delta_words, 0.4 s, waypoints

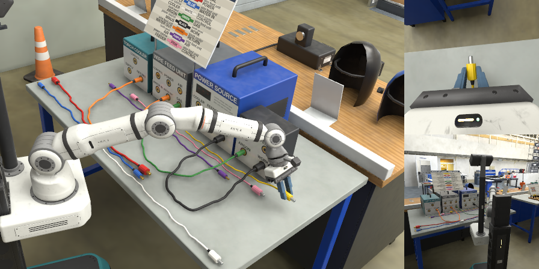R 375 1080 1173, 33 91 -26, -75 8 -65, 21. Base. Camera 1162, 4 59 81, 100 -7 0

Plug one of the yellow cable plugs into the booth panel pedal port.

R left 16 up 13 near 145 tipnear 8 ccw 3 tipright 4 close 21 B500500500
